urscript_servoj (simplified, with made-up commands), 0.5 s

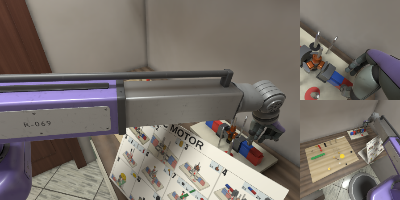R joints 20 84 239 9 -58 -19, 802 -234 110, -16 1 -99, 98 -6 -16, 30, tips 15 25 122, 24 70 123, 7 70 123, -9 32 78, -18 32 69. Torso joints 696. Base. Camera 282 -422 584, 41 72 -57, 86 -51 -3
servoj([0.3473, 1.4740, 0.239, 0.1530, -1.0110, -0.3323])
rq_move(172)
set_thumb([0.015, 0.025, 0.122])
set_index([0.024, 0.070, 0.123])
set_middle([0.007, 0.070, 0.123])
set_ring([-0.009, 0.032, 0.078])
set_little([-0.018, 0.032, 0.069])
set_torso([0.696])
set_base([0.000, 0.000, 0.0000])

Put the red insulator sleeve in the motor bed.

servoj([0.2294, 1.5626, 0.200, 0.0778, -1.0629, -0.1582])
rq_move(162)
set_thumb([0.015, 0.023, 0.122])
set_index([0.024, 0.072, 0.123])
set_middle([0.007, 0.072, 0.123])
set_ring([-0.009, 0.031, 0.077])
set_little([-0.017, 0.032, 0.070])
set_base([0.000, 0.000, 0.0001])
